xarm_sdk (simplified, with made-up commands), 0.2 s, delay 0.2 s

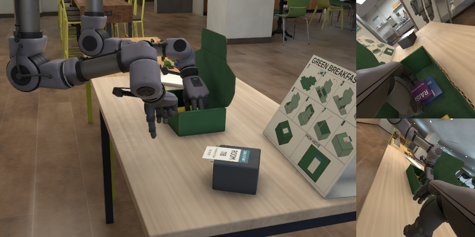R 325 -132 905, 2 17 -98, 8 98 18, 62, tips 15 8 125, 24 85 126, 5 85 126, -11 40 66, -27 37 59. L 378 160 832, 0 0 -100, -57 82 0, 40, tips 15 -18 125, 23 -73 126, 5 -73 125, -12 -43 55, -28 -40 51. Base. Camera 581 -1209 1345, -17 92 -35, 98 19 1
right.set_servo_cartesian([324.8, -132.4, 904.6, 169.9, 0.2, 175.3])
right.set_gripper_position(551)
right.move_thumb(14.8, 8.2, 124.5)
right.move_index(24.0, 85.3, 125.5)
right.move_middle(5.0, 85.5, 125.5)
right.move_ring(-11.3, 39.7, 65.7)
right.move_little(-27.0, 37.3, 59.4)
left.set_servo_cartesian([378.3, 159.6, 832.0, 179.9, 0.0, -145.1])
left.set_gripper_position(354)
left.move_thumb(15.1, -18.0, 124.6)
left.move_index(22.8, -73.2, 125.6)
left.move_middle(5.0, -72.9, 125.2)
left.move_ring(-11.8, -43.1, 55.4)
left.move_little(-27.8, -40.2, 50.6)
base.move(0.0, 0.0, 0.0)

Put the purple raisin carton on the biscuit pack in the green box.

right.set_servo_cartesian([324.7, -132.3, 904.6, 169.9, 0.2, 175.3])
right.set_gripper_position(552)
right.move_thumb(15.5, 8.2, 124.6)
right.move_index(23.8, 85.5, 125.5)
right.move_middle(5.0, 85.4, 125.7)
right.move_ring(-11.5, 39.6, 65.8)
right.move_little(-27.2, 37.3, 59.5)
left.set_servo_cartesian([378.1, 159.7, 832.0, 179.9, 0.0, -145.1])
left.set_gripper_position(456)
left.move_thumb(14.9, -10.9, 124.7)
left.move_index(24.0, -79.9, 125.5)
left.move_middle(5.0, -79.7, 125.3)
left.move_ring(-11.6, -42.7, 55.8)
left.move_little(-27.4, -39.8, 51.0)
base.move(0.1, 0.0, 0.0)
